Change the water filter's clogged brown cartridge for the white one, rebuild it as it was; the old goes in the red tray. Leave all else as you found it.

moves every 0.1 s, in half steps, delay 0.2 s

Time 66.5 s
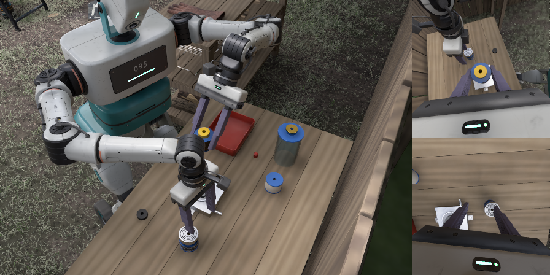C547 R502733385512599489435500424076e419672399 L499701425466582453419500559053e552675519

R583498557482492477500e525490516 L527552578
R581496558482492474500e531500516 L527552578
R581496558482492474500e531498518 L527552578500504500500
R581496558484492475500 L527552578
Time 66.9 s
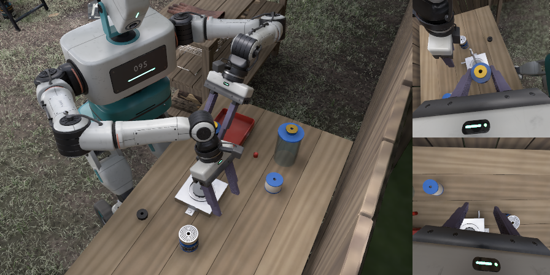C547 R520733398530592477440500420076e426670403 L505713441465582454420500560053e558683537

R581494558484492475500 L527554578
R581494558484492475500 L528552576503504500500
R581494558484492475500 L528552576
R577500555484494475500 L527552575
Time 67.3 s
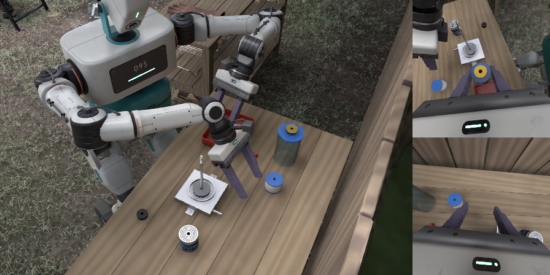C547 R541731413551580467445500416076e435670409 L512726461464582455422500562053e558690558

R569506551485494476500 L525548574500502500500
R553518539492494481500 L521540563
R535528526494496488500 L517532548
R519528512496498492500 L512524531503502500500
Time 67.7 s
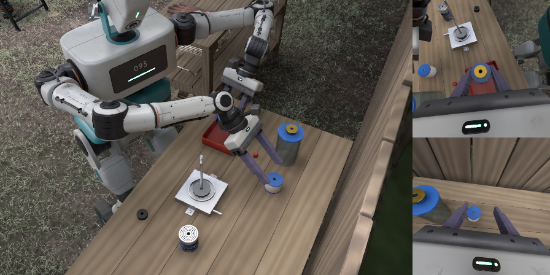C547 R554733423562568462449500414076e445673417 L517735475463581455422500563053e552692578

R506522505 L507514520
R500512500 L503506510
hold
hold
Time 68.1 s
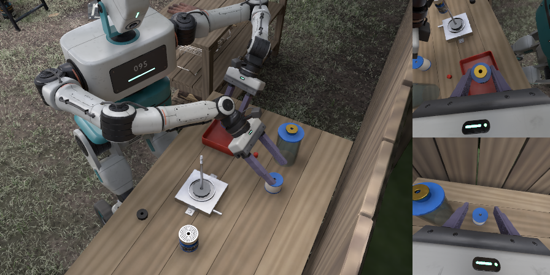C547 R557738424565565462449500414076e447676418 L519739480463582456423500564053e549692584

hold
R500510500 L501506498
R501522498 L500514500
R501538498 L500526500
R501550498 L500536500
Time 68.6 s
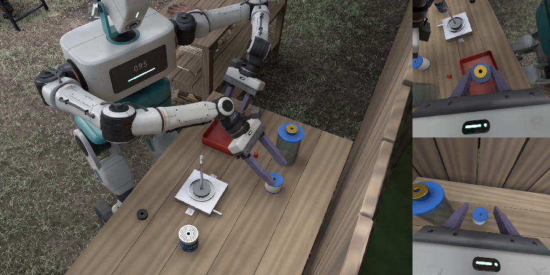C547 R556740424565566462449500414076e447678418 L519740479463582456423500564053e549692584

R501550498 L500540500
R500542497 L502540501
R498526499 L502530501
R500512500 L500518500
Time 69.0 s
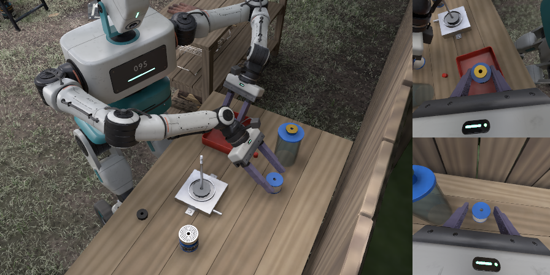C547 R557751424565566462449500414076e448684419 L519749479463582456423499564053e549693584

L500510500
R500502500 L500504500
hold
R500500500500500500474 L500502500500500500521
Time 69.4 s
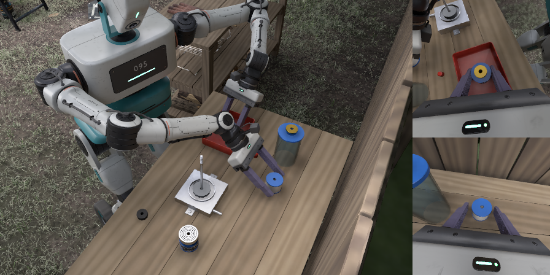C547 R557753424565566462449500414076e448685419 L519752479463582456423500564053e549694584

hold
hold
hold
hold
hold
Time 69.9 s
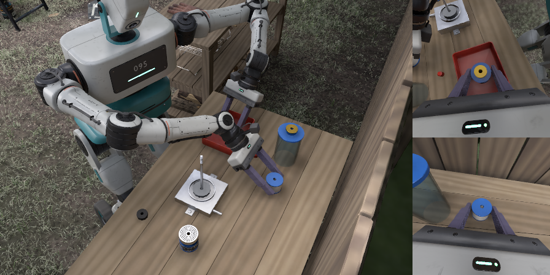C547 R557753424565566462449500414053e448685419 L519752479463582456423500564074e549694584

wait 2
R500494500 L500490500
R500486500 L500480500
R497468500 L500464500
R496452499 L500448500
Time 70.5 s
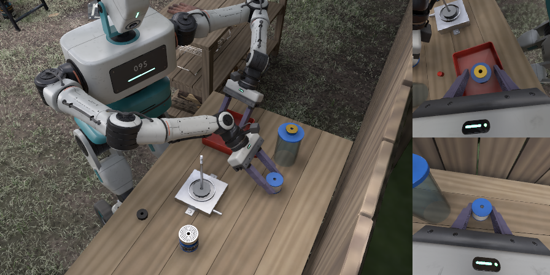C547 R557751424565565462449500414053e448684419 L519750479463582456423500564074e549693584

R485434496 L500442500
R471426496502502501500 L500444500500500500478
R452428494500506500500 L500458500
R438434493500506500500 L498476499
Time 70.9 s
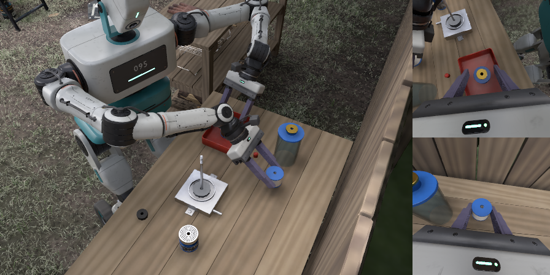C547 R553738423565566462449500414053e444675416 L519738480464582456423500564074e549692584

R430438490499508502500 L498490499
R424440488499508502500 L500496500
R423442490500508500500
R423442490502508501500
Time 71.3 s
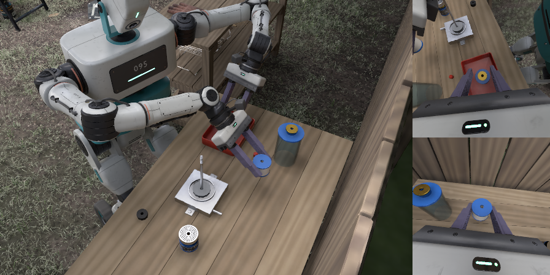C547 R540725422563565458445500417053e433665410 L519735479463582456423500564052e549691583

R422442487502508501500
R422440487500508500500
R421440489499510502500
R423442490499510502500
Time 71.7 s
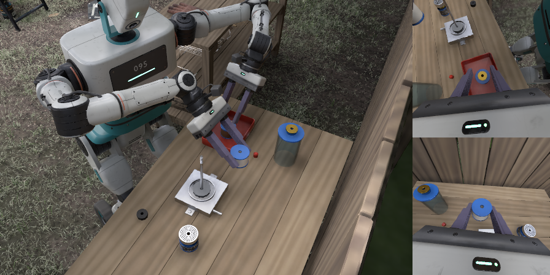C547 R523712419561566455441500420053e419656406 L519735479463582456423500564052e549691583

R429452492500508500500
R436464489502506501500
R450488490502506501500
R466508495
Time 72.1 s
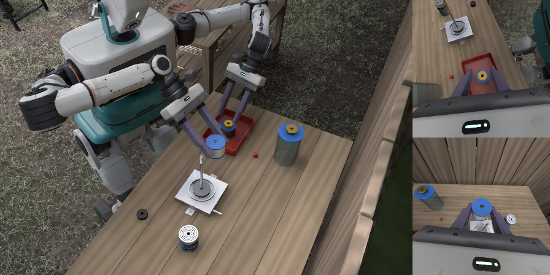C547 R504699417558566452436500423053e406651404 L519735479463582456423500564052e549691583

R485518496
R496520499499502502500
R500514500
R500504500500500500500
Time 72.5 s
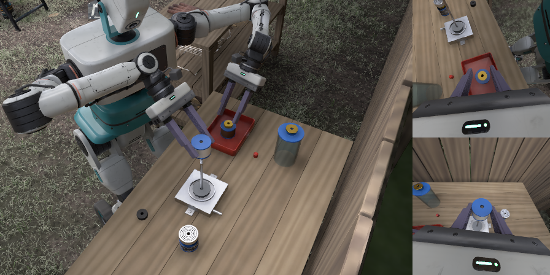C547 R500702416556566450434500425053e404652403 L519735479463582456423500564052e549691583

hold
hold
hold
R500504500
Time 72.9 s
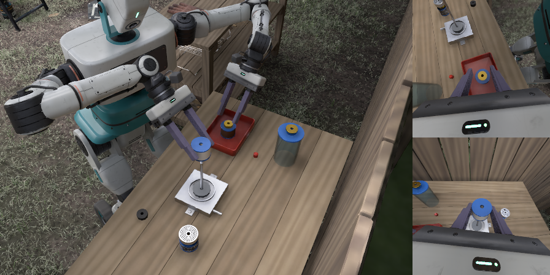C547 R500703416556566450434500425053e404652402 L519735479463582456423500564052e549691583

R500508500
R502508501
R502508501
R500508500
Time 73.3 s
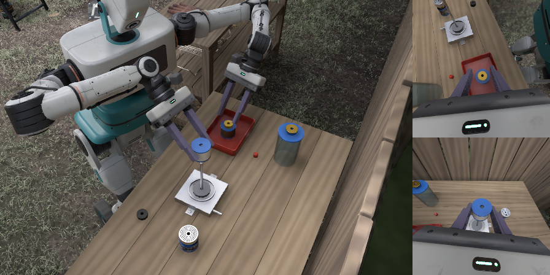C547 R500705416556566450434500425053e404652402 L519735479463582456423500564052e549691583

R500508500
R500506500
R499506502
R499504502
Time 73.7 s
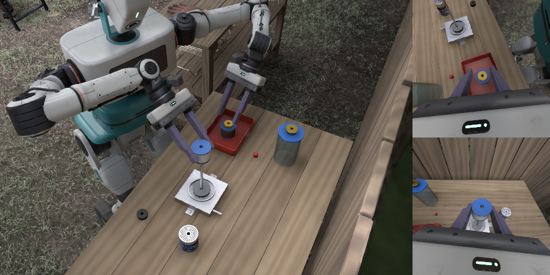C547 R500706416556566450434500425053e405653402 L519735479463582456423500564052e549691583

hold
R500500500
hold
R500500500 L500502500
R500506500 L500506500
R500516500 L500514500
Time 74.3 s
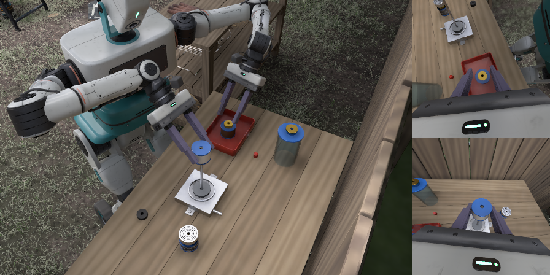C547 R500707416556566450434500425053e405653402 L519735479463582456423500564052e549691583

R500532500 L500522500
R500544500 L500526500
R500556500 L500526500
R499564502 L500522500
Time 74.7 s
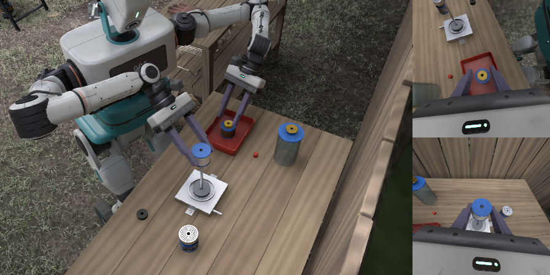C547 R500713416556566450434500425053e406656401 L519739479463582456423500564052e549692584

R500564500 L500514500
R500564500e519528494 L500506500
R499566502e519528494
R499564502e519532494
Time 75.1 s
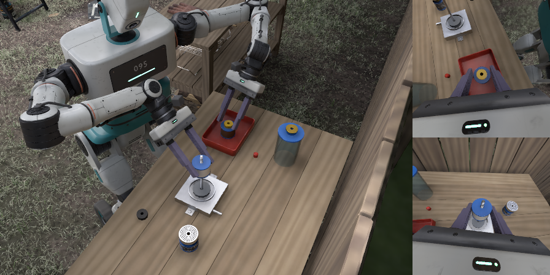C547 R500728416556566450434500425053e411663399 L519743479463582456423500564052e549692584

R498558499
R498550499
R500538500
R500526500
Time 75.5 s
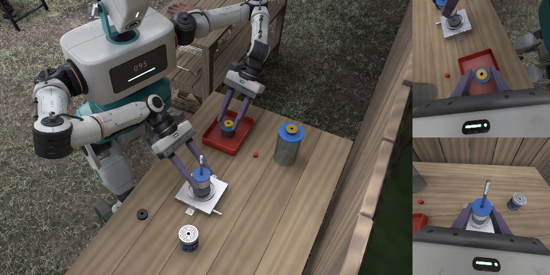C547 R500740416556566450434500425053e414670398 L519743479463582456423500564052e549692584

R500514500
R500504500
R500502500
R500502500500500500523 L500500500500500500476
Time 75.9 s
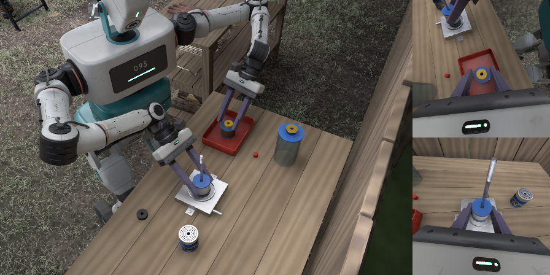C547 R500745416557566450434500425053e416673398 L519743479463582456423500564052e549692584

hold
hold
hold
hold
hold
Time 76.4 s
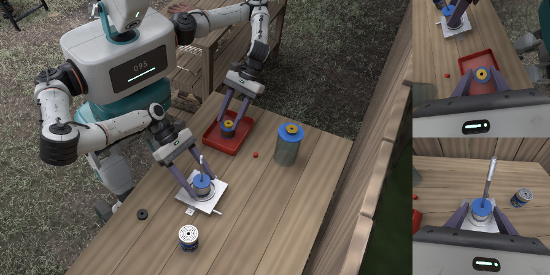C547 R500745416557566450434500425076e416673398 L519743479463582456423500564032e549692584

hold
hold
R500488500
R500474500
R500452500 L500494500
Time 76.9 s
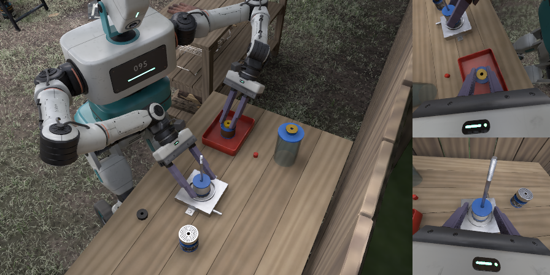C547 R500743416557566450434500425076e415672398 L519743479463582456423500564031e549692584

R500432500 L500486500
R500414500 L498470496
R500402500e482472507 L495454486e509488484
R500398500e469446514 L490444470
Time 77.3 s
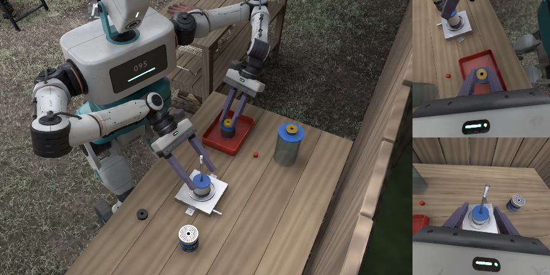C547 R500730417557566450434500425076e411664399 L519739479463582456423500564031e549692583

R500402497e468434523 L483440450500500500500
R501400498 L476446432499498502500e535490416
R500404497e487474510 L471452418e530482403
R497426490505500504500e479478512 L469458412500496500500e523480395
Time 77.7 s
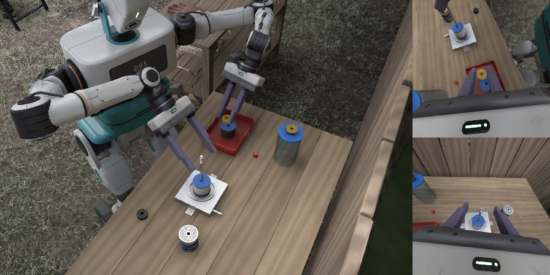C547 R500707416556566450434500425076e405653402 L515726469463582456423500563031e555690570

R496458479508500509500 L469458412
R494494465512500514500 L469456412498496499500
R489530454517502520500 L469456412
R488556446520502523500 L469458412
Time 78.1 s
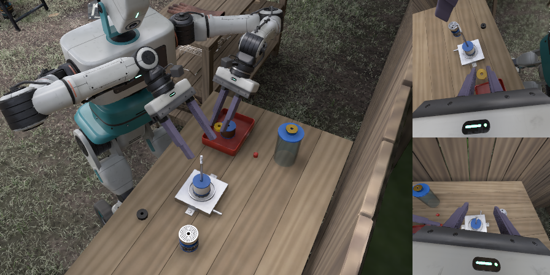C547 R499697412552573455434500425076e400650403 L508717449465582455421500561031e559685545

R486568442522502524500 L470458410497496500500
R486570442522502527500 L469460412e475464414
R485568444522500527500 L471462416
R485568444524500525500 L475472429499498502500
